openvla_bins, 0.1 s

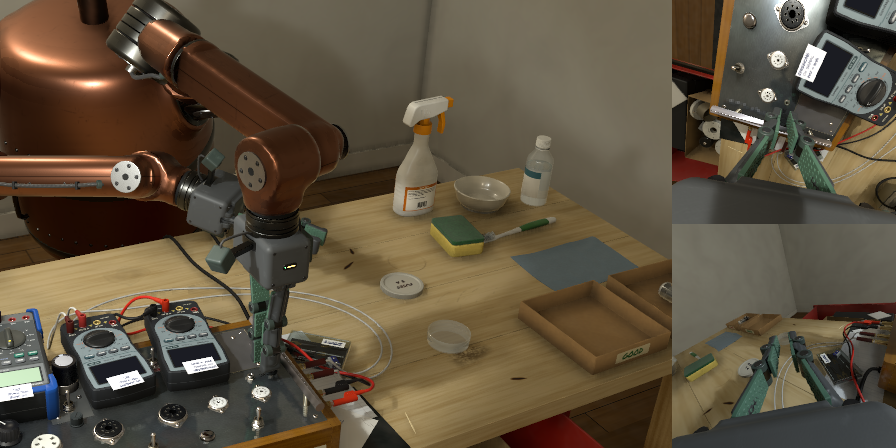R -40 20 1507, 92 36 -16, -31 42 -85, 18. L -90 163 1286, -7 88 47, -52 -43 74, 13. Camera 1659, 7 -88 -47

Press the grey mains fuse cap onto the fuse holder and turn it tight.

128 128 128 128 128 128 33 128 128 128 128 128 128 0
